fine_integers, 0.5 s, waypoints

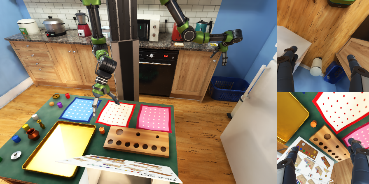R 514 -265 994, 24 6 -97, -42 90 -5, 126, tips 0 -75 146, 12 74 147, -12 74 147. L 253 740 1002, 0 0 -100, -100 0 0, 126, tips 0 75 145, 12 -74 147, -12 -74 147. Base. Camera 1066 -264 1534, -74 25 -63, 32 95 0
51359,-26493,99444,-6375,28186,76,12610,0,-7488,14558,1151,7367,14672,-1152,7368,14672,25314,74050,100239,22198,-22189,3,12610,0,7518,14543,1151,-7409,14653,-1152,-7409,14653,0,0,0

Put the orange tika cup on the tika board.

50080,-30217,95224,-12611,28764,-26,12610,0,-7483,14560,1152,7360,14675,-1151,7360,14675,25322,74069,100231,22207,-22200,0,12610,0,7519,14542,1152,-7410,14652,-1151,-7410,14652,-3,-3,5
